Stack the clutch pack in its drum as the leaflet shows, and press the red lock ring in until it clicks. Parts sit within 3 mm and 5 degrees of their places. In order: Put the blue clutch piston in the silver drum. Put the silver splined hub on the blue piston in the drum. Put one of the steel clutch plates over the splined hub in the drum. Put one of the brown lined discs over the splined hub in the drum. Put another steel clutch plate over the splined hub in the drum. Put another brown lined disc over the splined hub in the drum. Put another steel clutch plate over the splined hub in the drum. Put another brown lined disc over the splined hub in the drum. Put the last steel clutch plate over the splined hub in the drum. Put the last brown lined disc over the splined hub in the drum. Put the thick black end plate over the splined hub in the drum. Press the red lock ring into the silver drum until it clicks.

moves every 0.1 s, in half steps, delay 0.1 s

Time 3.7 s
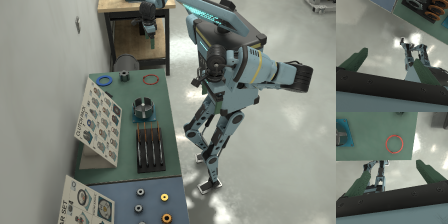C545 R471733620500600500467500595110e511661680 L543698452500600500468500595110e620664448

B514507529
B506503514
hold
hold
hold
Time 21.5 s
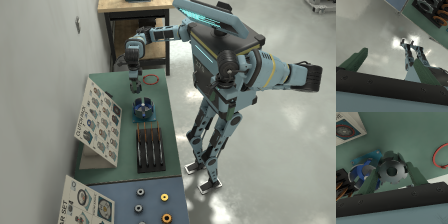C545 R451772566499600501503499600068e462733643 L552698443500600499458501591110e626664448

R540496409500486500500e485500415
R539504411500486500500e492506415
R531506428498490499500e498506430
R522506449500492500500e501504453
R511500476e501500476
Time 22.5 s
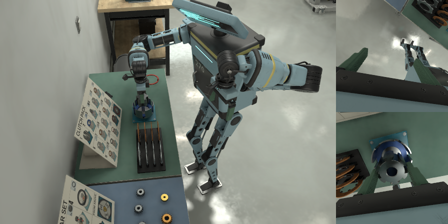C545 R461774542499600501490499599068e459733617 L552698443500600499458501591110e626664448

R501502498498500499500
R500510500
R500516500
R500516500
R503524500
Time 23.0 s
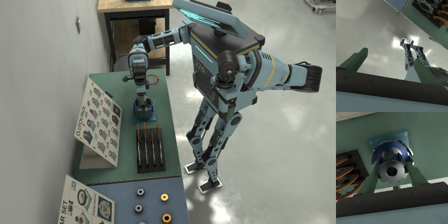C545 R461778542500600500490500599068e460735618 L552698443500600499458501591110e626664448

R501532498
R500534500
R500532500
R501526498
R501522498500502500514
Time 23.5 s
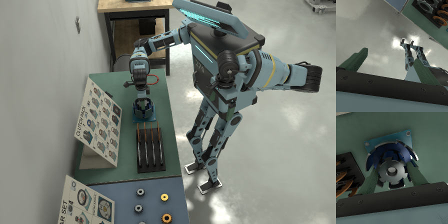C545 R461788542500600500490500599068e461740619 L552698443500600499458501591110e626664448

R501510498500500500509
R501500498500500500500
hold
hold
R499500502
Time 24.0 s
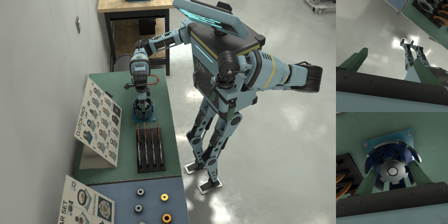C545 R461790542500600500490500600077e462741618 L552698443500600500458500591110e626664448

hold
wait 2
R500482500e496484499
R501462496
R503446477
R506442454
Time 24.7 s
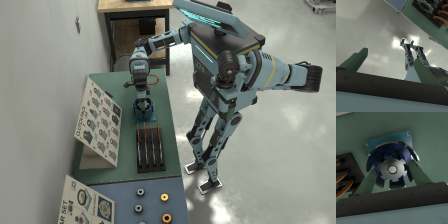C545 R461786541500600500491500600077e461738618 L552698443500600499458500591110e626664448

R506440431
R506446421
R507456432
R506470454
R503484477
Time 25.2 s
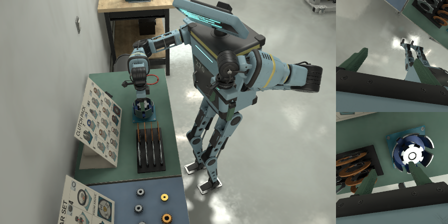C545 R463772525500600500490500600077e461731601 L552698443500600499458501591110e626664448

hold
hold
R498500499
hold
hold
B499502500
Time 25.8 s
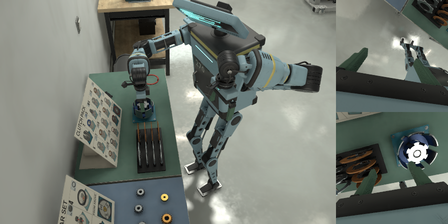C545 R463770522500600500490500600077e462730597 L552698443500600499458501591110e626664448

B498506500
B497510500
B496515500
B494519500
B493523500
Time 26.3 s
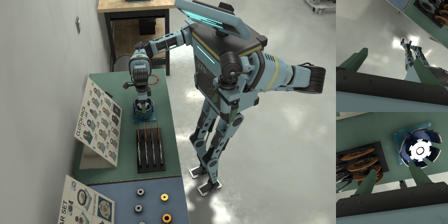C545 R466770519500600500490500600077e465730594 L555698440500600499458501591110e629664445

B492526501
B491529501
B490531500
B490534500
B489535501
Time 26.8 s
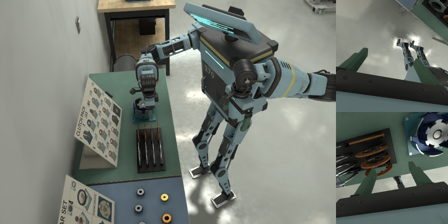C545 R476770508500600500490500600077e475730583 L565698429500600499457501590110e639664434

B489537501
B488538500
B488538500
B488538501
B489538501
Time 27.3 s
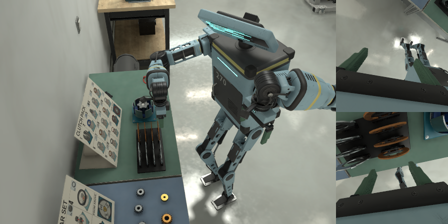C545 R489770494500600500490500600077e489730568 L578698415500600499457501590110e654664418

B489537500
R500500500 B490534500
B490532501
B491530501
B491528500
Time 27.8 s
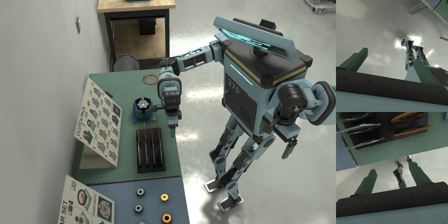C545 R505770477500600500490500599077e503730552 L594698398500600500457500590110e668664404

B493524500
B494520500
B495516500
B496513500
B497509500
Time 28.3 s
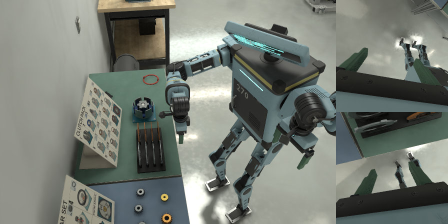C545 R514770467500600500490500599077e512730543 L603698389500600500457500590110e677664394

hold
hold
hold
hold
hold
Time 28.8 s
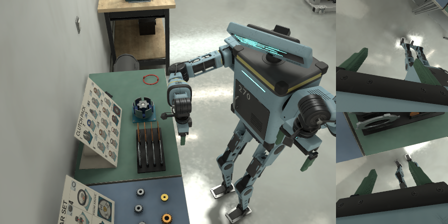C545 R515770466500600500490500599077e513730541 L604698388500600499457501590110e678664393

hold
hold
hold
R497502498496504505463
R494506495491508511500
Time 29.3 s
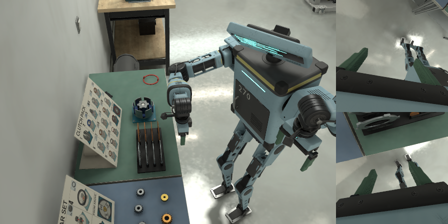C545 R515770466500600500490500599077e513730541 L604698388500600499457501590110e678664393

R489510491485512519500
R486510489483514525500
R484510488482516526500
R484510488479516527500
R484512488479516527500
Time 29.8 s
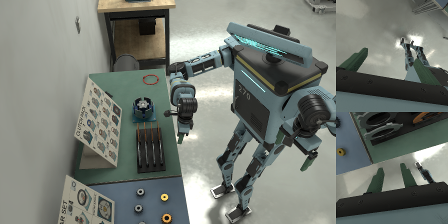C545 R512772464484598490499510600040e513732545 L604698388500600499457500590110e678664393

R484510488481516528500
R484508488481516528500
R484508488479516527500
R483508489479518527500e503512502
R485508491481518528500
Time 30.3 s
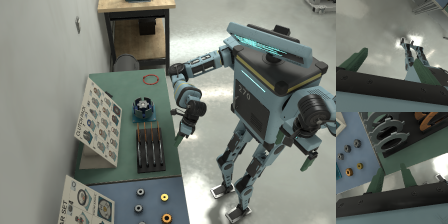C545 R507775460455586476510531594040e513737547 L604698388500600499457500590110e678664393

R486508489481516528500
R485508491481516528500
R485506491481516528500
R486506492479516527500
R486506492479516527500e509516485
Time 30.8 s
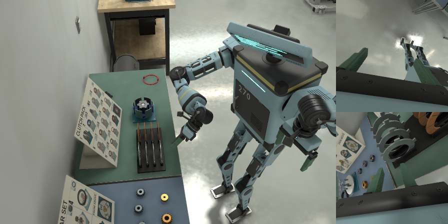C545 R503777458431566471514551585040e515742546 L604698388500600499457500590110e678664393

R486506492481516528500
R485504493481518528500
R488506493482518526500
R488504493481516528500
R488504493481516528500e529542482
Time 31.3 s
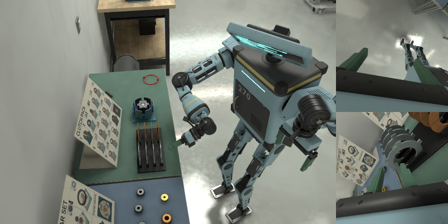C545 R499778456412541474511569572040e519747541 L604698388500600499457501590110e678664393

R488504493479516527500e538558487
R489504494479516527500e544562486
R489504494481516528500e546558483
R489502494482516526500e546550480
R492504497484512521500e539536482
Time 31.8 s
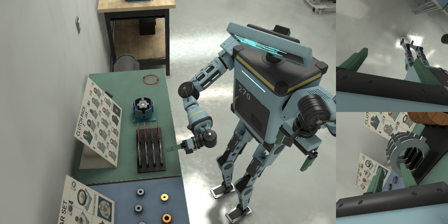C545 R496779454403516482503581558040e529761536 L604698388500600499457501590110e678664393

R497502498488508516500e527522485
R498500499494504511500
hold
R497500500500500500500
hold
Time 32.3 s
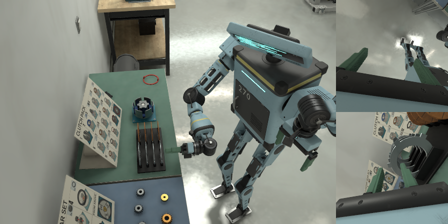C545 R495780453400500490495587550040e535767533 L604698388500600499457501590110e678664393

hold
R487502500e505508504
R473502502498502499500e509514507
R470504502e508512506
R474502500498500499473e505506504
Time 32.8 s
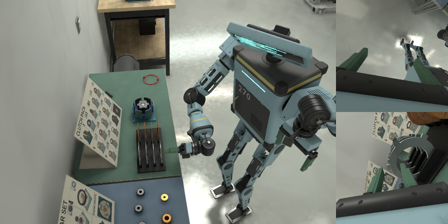C545 R492781454400500491496587549040e536768534 L604698388500600499457500590110e678664393

R486500499e502504504
hold
R500500500
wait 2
R500496500
R500484500
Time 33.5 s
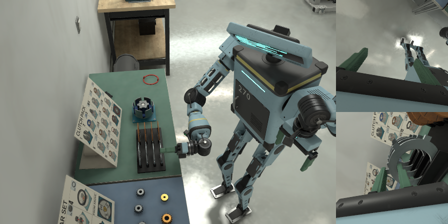C545 R488781454400501491496587549026e536769535 L604698388500600499457500590110e678664393

R500468500
R500448500
R500434503501500498500
R499434514502500494500e475478513
R498444532503500487500e470478525
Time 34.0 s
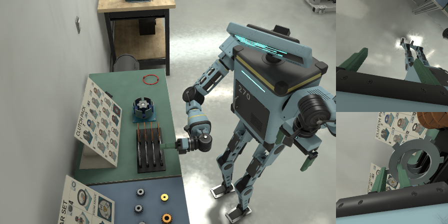C545 R488770454400502491497587549026e534767536 L604698388500600499457500590110e678664393

R497456556501500476500e471486544
R496462573503500467500e474492556
R496466580505500464500e476494557
R496470580505500464500e478492554
R494478579504502462500e482492552
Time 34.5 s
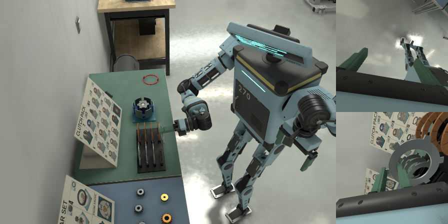C545 R488759467403523490515585551026e526763548 L604698388500600500457500590110e678664393

R488484577504502462500e488490549
R481496576504500462500e489494550
R475506574504500462500e492496549
R470516571505500461500e494496546
R466520567504502462500e497494543
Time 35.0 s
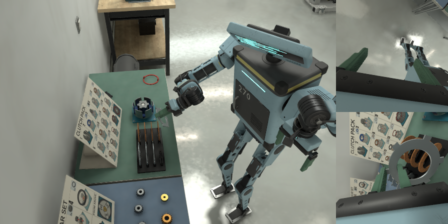C545 R484756490419558492545571554026e523761561 L604698388500600500457500590110e678664392

R460534565504500462500
R455540564507500462500
R452542562507500462500
R452544562504500462500
R452544562504500462500
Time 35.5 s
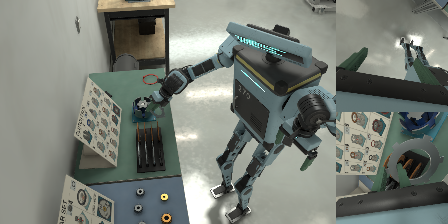C545 R474763506441581494565551556026e523760572 L604698388500600499457500590110e678664393

R454542563504500462500
R455540561504500462500e484468523
R454540563505500464500e479456524
R451538563505500464500e478458508
R453538560503500464500
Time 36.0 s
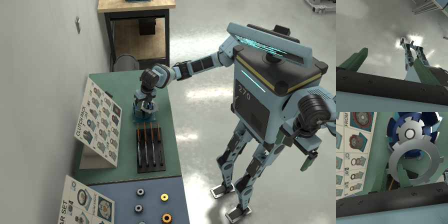C545 R460776524477597498579520558026e520754578 L604698388500600499457500590110e678664393

R465530549502500471500
R475520536503500480500
R487510517503500490500
R496502505
hold
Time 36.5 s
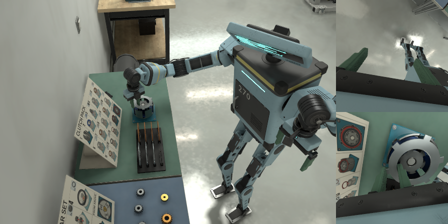C545 R452784535501600499581500558026e515747575 L604698388500600499457501590110e678664393

hold
R500504503500502503500
R499508504499502504500
R499508504499502504500
R500508503498502503500
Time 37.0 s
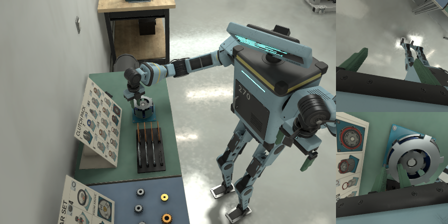C545 R452785536498600499582502558026e516748576 L604698388500600499457500590110e678664393

R502508501499500502500
R500508500500500500514
R500504500500500500510
R501502498
hold
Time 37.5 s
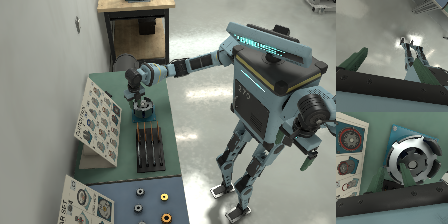C545 R452786536497600498582504557037e517749577 L604698388500600499457500590110e678664393

hold
hold
R511496493499500507504
R524492488498500516500
R538484484498500526500
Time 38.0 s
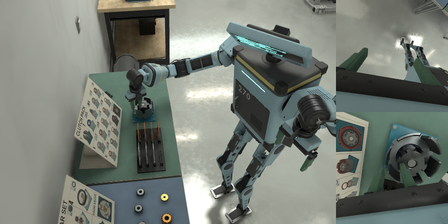C545 R453786535493600498582507557040e518750578 L604698387500600499457500590110e678664392

R548478477497500533500
R554476473497500536500
R554474473496500535500
R554474473495500536500
R555474475496500538500
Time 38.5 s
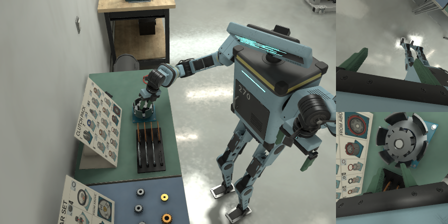C545 R466780529462592495575534556040e525759589 L604698388500600499457500590110e678664393

R555474475497500536500
R554472473497498536500e516512515
R551476471497498536500e514512508
R548480471496500535500e514516498
R543488468496500535500e515522491
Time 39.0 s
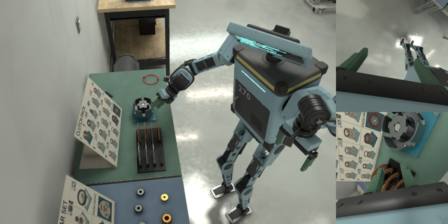C545 R479773523435576493560557556040e531763594 L604698388500600499457500590110e678664393

R535494464496500538500e515524484
R531500461496500538500e514528478
R526506457496500538500e515528474
R520514452496500538500e518530471
R514518450496500538500e519528466
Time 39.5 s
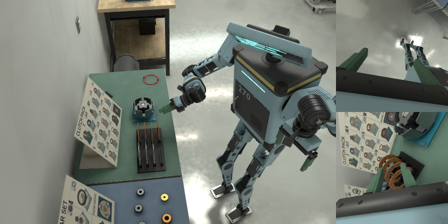C545 R489772511412546491535577553040e535770590 L604698388500600499457501590110e678664392

R510526447497500536500e520528465
R506532446496500538500e518528461
R505534445496500538500e518526458
R508534448497500536500e517524455
R506522456497500530500
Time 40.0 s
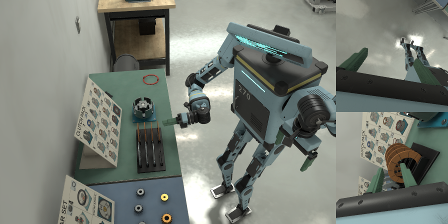C545 R492780497401513491507586551040e540778580 L604698388500600499457501590110e678664392

R506518469498500522500
R502510484
R501504496500498503500
hold
hold
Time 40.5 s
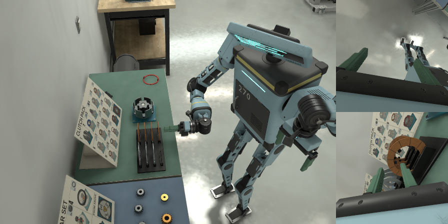C545 R493783491401500490495587550040e543781573 L604698388500600499457501590110e678664393

R490500500
R479498501
R472498501
R469500501
R473500499
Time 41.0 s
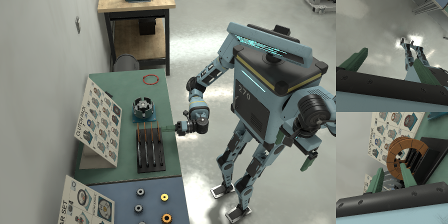C545 R488783491401500490495587550040e541780574 L604698388500600499457500590110e678664393

R478500498498500499473
R488500499
R497498500500500500500
hold
hold
hold
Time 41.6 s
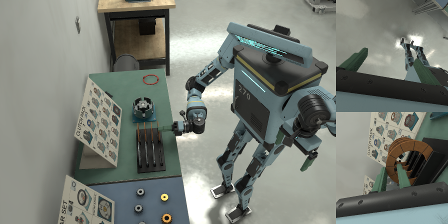C545 R484783491401500490495587549025e540779574 L604698388500600499457500590110e678664393

R500498500
R500484500e490492500
R500468500
R500448500
R499436502
R497442508501500493500e481482505
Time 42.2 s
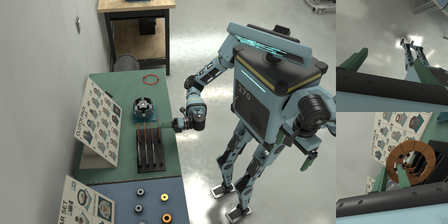C545 R484775491401500490495587549024e538777574 L604698388500600499457500590110e678664393

R491460518501500486500
R481480534504500475500
R476500544506500466500
R475506549504500462500
R476508550504500462500e485474539
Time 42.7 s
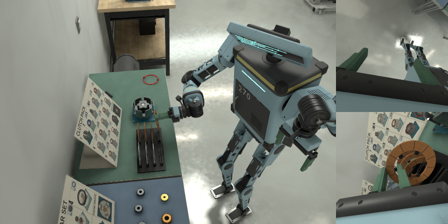C545 R480768499403522490514585552024e534773579 L604698388500600499457500590110e678664393

R476508550504500462500e483470538
R476506550504500462500e486472535
R478506548504500462500e487474530
R479506550505500461500e486472527
R479506550505500461500e488472526
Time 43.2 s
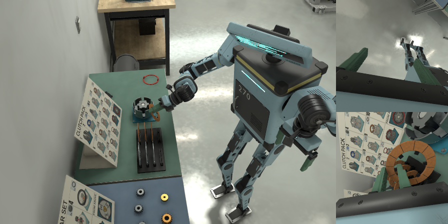C545 R475770511415551491539575554024e531766589 L604698388500600499457500590110e678664392

R479504550504500462500e489472524
R480506548504500462500e488472519
R479506547504500462500
R477510543505500461500
R475514539505500461500
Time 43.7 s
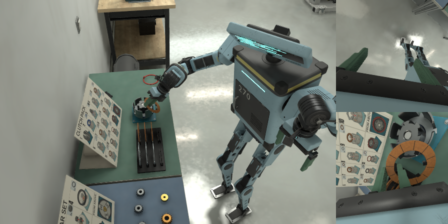C545 R468772526441580493564552556024e527758595 L604698388500600499457500590110e678664393

R474516533505500464500
R472520529505500464500
R469526524504500462500
R466528521504502462500
R464530517505502464500
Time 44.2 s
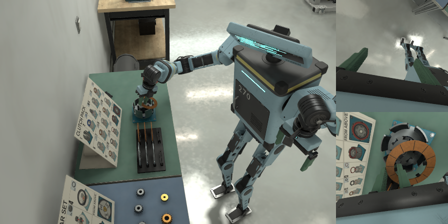C545 R461778534473596496578524558024e523754591 L604698388500600499457501590110e678664393

R466528514504500465500
R473522512504500472500
R481516511503500480500
R491508505501500488500
hold
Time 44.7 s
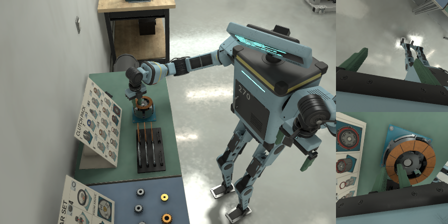C545 R454784537500600499581500558024e517748579 L604698388500600499457501590110e678664393

hold
R499504502499500504500
R497508500497502508500
R497510500
R500508500498500503514
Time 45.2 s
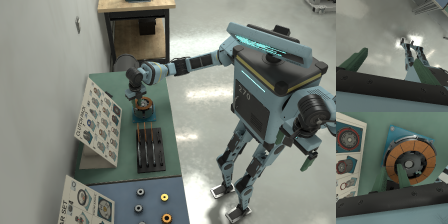C545 R453785537497600498582504558024e517748579 L604698388500600499457500590110e678664393

R500506500499500502511
hold
hold
hold
hold
R509494485499500507504
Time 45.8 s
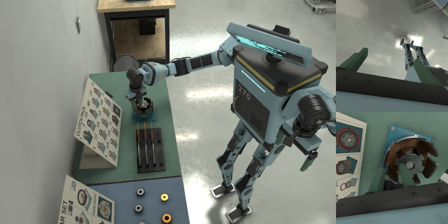C545 R453786537496600497582505558035e517749580 L604698388500600499457500590110e678664393

R521488470498500516500
R532480452498500526500
R541474438498500532500e516522515
R546472432497500536500
R546472432496500538500
